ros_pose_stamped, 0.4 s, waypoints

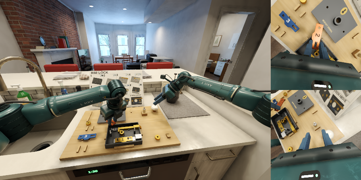R 619 -202 1047, 25 61 -76, 92 -39 -1, 39. L 519 57 1009, 25 19 -95, 60 -80 -1, 23. Base. Camera 121 -11 1359, 90 -11 -41, -13 -99 0
right_pose: {position: {x: 0.6193, y: -0.2024, z: 1.0471}, orientation: {x: -0.780, y: -0.518, z: -0.290, w: 0.196}}
right_gripper: {position: 0.0394}
left_pose: {position: {x: 0.5192, y: 0.0573, z: 1.0090}, orientation: {x: -0.937, y: -0.311, z: -0.150, w: 0.054}}
left_gripper: {position: 0.0229}
base: {forward: 0.0000, left: 0.0000, turn_left: 0.000}

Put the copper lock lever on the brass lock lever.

right_pose: {position: {x: 0.6193, y: -0.2025, z: 1.0470}, orientation: {x: -0.780, y: -0.518, z: -0.290, w: 0.196}}
left_pose: {position: {x: 0.4875, y: 0.0163, z: 1.0116}, orientation: {x: -0.841, y: -0.512, z: -0.145, w: 0.093}}
left_gripper: {position: 0.0000}
